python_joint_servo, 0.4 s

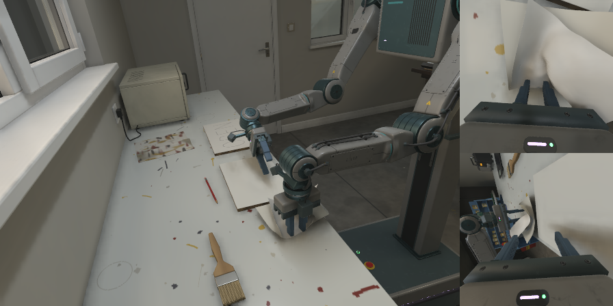R joints 38 -13 49 50 -82 3, 692 89 79, 0 87 -50, 0 -50 -87, 76. L joints 39 10 56 10 -95 -85, 701 340 14, 1 -4 -100, -98 -17 0, 27. Torso joints 915. Camera 948 892 565, -15 -88 -45, -97 22 -11
right.servo_j([0.671, -0.228, 0.859, 0.868, -1.427, 0.049])
right.gripper.move(0.076)
left.servo_j([0.676, 0.173, 0.976, 0.178, -1.654, -1.490])
left.gripper.move(0.027)
torso.move(0.915)

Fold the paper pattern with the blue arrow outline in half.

right.servo_j([0.675, -0.228, 0.853, 0.868, -1.424, 0.048])
left.servo_j([0.688, 0.181, 0.944, 0.183, -1.643, -1.687])
left.gripper.move(0.026)
